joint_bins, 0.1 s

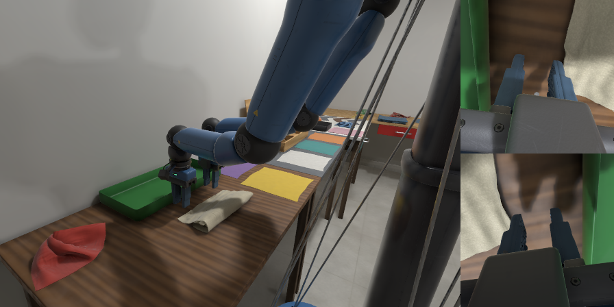R joints -19 18 67 0 -85 -71, 516 -68 38, 0 0 -100, 100 0 0, 30. L joints -15 16 70 0 -86 -75, 512 102 36, 0 0 -100, -100 0 0, 30. Torso joints 777. Base. Camera -2 626 456, 50 -80 -32, -84 -54 4

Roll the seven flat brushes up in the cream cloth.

128 127 134 128 123 128 82 128 128 133 128 124 128 82 128 128 128 128
